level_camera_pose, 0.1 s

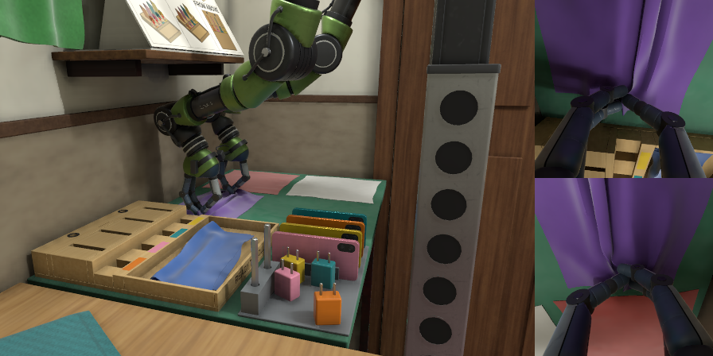R -103 330 1163, -4 100 1, -95 -4 32, 0, tips 0 -1 140, 12 0 145, -12 13 144. L -167 330 979, -4 100 1, 95 5 -32, 0, tips 0 6 141, 12 -3 145, -12 -9 142. Base. Camera 350, 0 25 97, 100 1 0
R474582541496600501405496532000t500500500i500500500m500500500 L458583495496600501595505468000t500500500i500500500m500500500 B500500500

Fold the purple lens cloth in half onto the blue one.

R477580540488599505406487532000t500514492i500481489m500490496 L460580494487599504594514468000t500483491i500520490m500507497
